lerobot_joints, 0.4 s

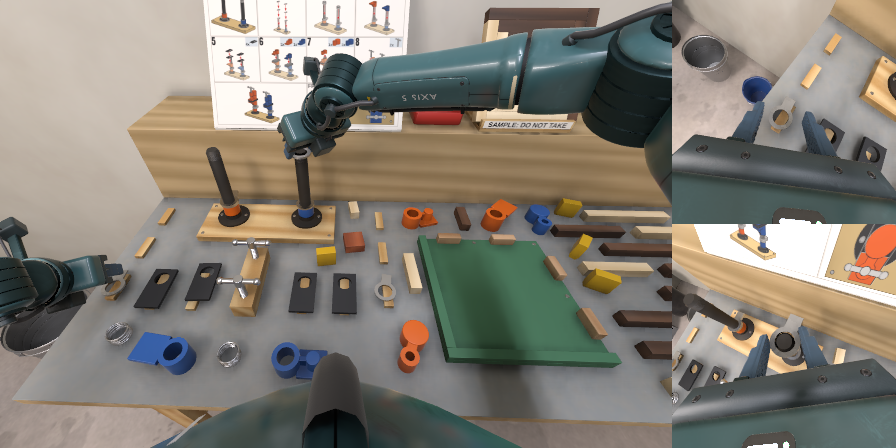R joints 108 9 -111 76 -96 42 43, 620 71 207, 56 37 -74, 55 -84 0, 41. L joints 96 93 -120 127 -151 55 80, 417 439 64, 63 25 -74, 37 -93 0, 54. Torso joints 356. Base. Head 0 44. Camera 111 0 488, 72 0 -69, 0 -100 0
{"right_j1.pos": 107.8, "right_j2.pos": 8.6, "right_j3.pos": -111.1, "right_j4.pos": 76.0, "right_j5.pos": -96.4, "right_j6.pos": 42.2, "right_j7.pos": 43.5, "right_grip.pos": 37, "left_j1.pos": 95.7, "left_j2.pos": 93.4, "left_j3.pos": -120.5, "left_j4.pos": 127.4, "left_j5.pos": -150.8, "left_j6.pos": 54.8, "left_j7.pos": 79.9, "left_grip.pos": 49, "t1.pos": 355.9, "forward.pos": 0.0, "left.pos": 0.0, "turn_left.pos": 0.0, "pan.pos": -0.1, "tilt.pos": 43.9}

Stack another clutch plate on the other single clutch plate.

{"right_j1.pos": 104.0, "right_j2.pos": 7.4, "right_j3.pos": -115.3, "right_j4.pos": 76.3, "right_j5.pos": -102.5, "right_j6.pos": 37.4, "right_j7.pos": 49.1, "right_grip.pos": 30, "left_j1.pos": 93.9, "left_j2.pos": 90.5, "left_j3.pos": -122.0, "left_j4.pos": 123.9, "left_j5.pos": -153.6, "left_j6.pos": 52.2, "left_j7.pos": 83.4, "left_grip.pos": 49, "t1.pos": 356.1, "forward.pos": -0.1, "left.pos": 0.0, "turn_left.pos": 0.0, "pan.pos": -0.1, "tilt.pos": 43.9}
